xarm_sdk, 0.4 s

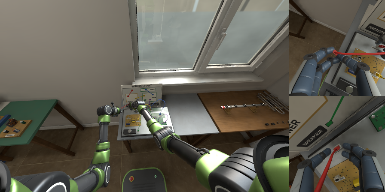R 691 62 814, 26 1 -97, -50 -85 -14, 27, tips 0 -23 145, 12 23 146, -12 19 146. L 593 217 906, 35 21 -91, 35 -93 -9, 0, tips 0 7 142, 12 -14 148, -12 4 141. Base. Camera 113 -5 1668, 67 -5 -74, -7 -100 0
right.set_servo_cartesian([691.4, 62.4, 813.6, -171.7, -12.5, -32.4])
right.set_gripper_position(181)
right.move_thumb(0.0, -23.2, 145.1)
right.move_index(11.5, 22.6, 146.2)
right.move_middle(-11.5, 18.8, 145.8)
left.set_servo_cartesian([592.6, 217.4, 906.4, -174.6, -23.4, 18.2])
left.set_gripper_position(0)
left.move_thumb(0.0, 7.0, 142.4)
left.move_index(11.5, -14.3, 147.8)
left.move_middle(-11.5, 4.1, 141.1)
base.move(0.0, 0.0, 0.0)

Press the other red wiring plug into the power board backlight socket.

right.set_servo_cartesian([678.2, 59.2, 831.1, -171.7, -12.5, -32.4])
right.set_gripper_position(182)
right.move_thumb(0.0, -23.0, 145.1)
right.move_index(11.5, 22.1, 146.1)
right.move_middle(-11.5, 20.9, 146.7)
left.set_servo_cartesian([592.6, 217.4, 906.2, -174.6, -23.4, 18.2])
left.move_thumb(0.0, -16.9, 127.7)
left.move_index(11.5, 14.5, 133.6)
left.move_middle(-11.5, 14.9, 134.3)
base.move(0.0, 0.1, 0.0)
